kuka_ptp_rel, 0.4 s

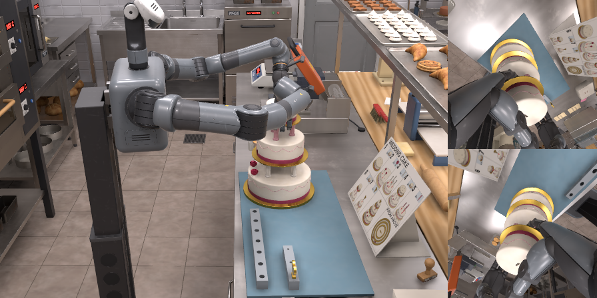R joints 79 38 -77 79 -66 44 -35, 581 163 409, 17 97 -15, -6 -14 -99, 96, tips 17 -37 106, 32 130 106, 6 131 107, -20 130 104. L joints 45 58 -21 78 111 -100 109, 598 243 410, -15 -98 -15, 1 -15 99, 96, tips 17 37 106, 32 -130 106, 6 -131 107, -20 -130 104. Torso joints 921. Base. Camera 148 -1612 1138, 10 89 -45, 99 -12 -2

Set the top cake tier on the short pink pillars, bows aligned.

R: PTP_REL {A1 -1.13, A2 -0.43, A3 -0.15, A4 -0.60, A5 0.20, A6 -0.27, A7 -0.95}
L: PTP_REL {A1 -0.51, A2 -0.76, A3 -0.37, A4 -0.72, A5 -0.49, A6 0.47, A7 -0.79}
